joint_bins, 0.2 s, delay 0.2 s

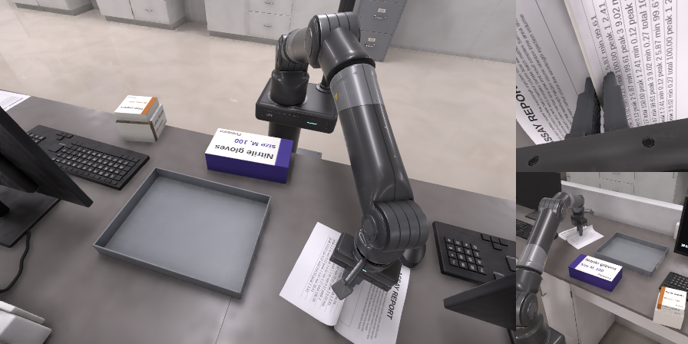R joints -19 60 6 54 -5 67 39, 762 281 13, 0 1 -100, -27 -96 -1, 6. Camera 1010 130 557, -66 -17 -73, -28 96 3

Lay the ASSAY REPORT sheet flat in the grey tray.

129 128 128 122 128 134 127 13
